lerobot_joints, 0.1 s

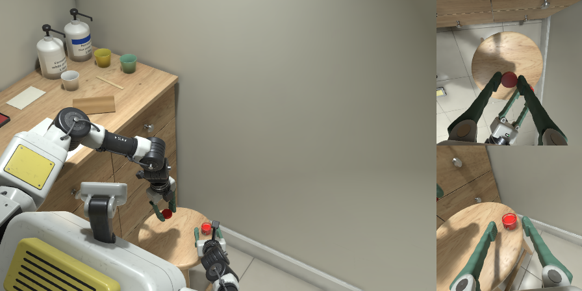R joints 76 4 -58 60 -2 -17 -146, 794 74 488, 71 54 -45, 60 -80 0, 61. L joints 139 18 -126 79 -52 5 47, 731 211 575, 15 -2 -99, 95 -27 15, 37. Torso joints 173. Camera -378 -593 2068, 67 36 -65, 50 -87 3
{"right_j1.pos": 75.9, "right_j2.pos": 4.2, "right_j3.pos": -57.8, "right_j4.pos": 60.0, "right_j5.pos": -1.7, "right_j6.pos": -16.9, "right_j7.pos": -146.5, "right_grip.pos": 50, "left_j1.pos": 139.0, "left_j2.pos": 18.3, "left_j3.pos": -126.4, "left_j4.pos": 78.8, "left_j5.pos": -52.4, "left_j6.pos": 5.4, "left_j7.pos": 47.2, "left_grip.pos": 30, "t1.pos": 173.2}

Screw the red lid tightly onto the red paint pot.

{"right_j1.pos": 78.3, "right_j2.pos": 0.6, "right_j3.pos": -58.0, "right_j4.pos": 51.9, "right_j5.pos": -1.6, "right_j6.pos": -13.3, "right_j7.pos": -146.4, "right_grip.pos": 46, "left_j1.pos": 139.0, "left_j2.pos": 18.3, "left_j3.pos": -126.4, "left_j4.pos": 78.8, "left_j5.pos": -52.3, "left_j6.pos": 5.4, "left_j7.pos": 47.2, "left_grip.pos": 22, "t1.pos": 173.2}
